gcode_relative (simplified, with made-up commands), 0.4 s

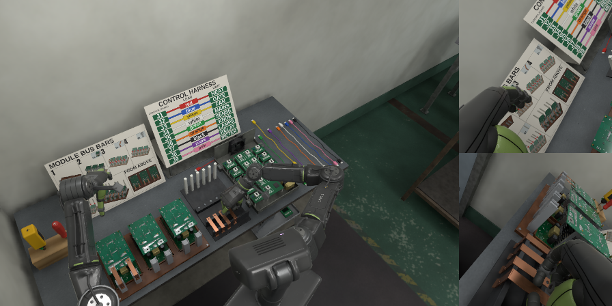R 372 -292 65, 3 9 -100, 26 96 9, 3, tips 18 33 106, 19 58 108, 7 44 66, -10 41 58, -22 41 53. L 618 74 380, -1 0 -100, -70 72 0, 96, tips 15 22 118, 21 -115 119, 4 -115 120, -13 -116 116, -28 -113 96. Base. Camera -29 294 1339, 37 -51 -78, -77 -64 5

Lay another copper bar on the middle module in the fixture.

T1 G91 G1 X2.4 Y26.5 Z51.7 A0.0 B0.0 C0.0 S0.0
T1 M100 (middle) 0.0 1.0 -1.4
T2 G91 G1 X-0.5 Y-0.2 Z0.3
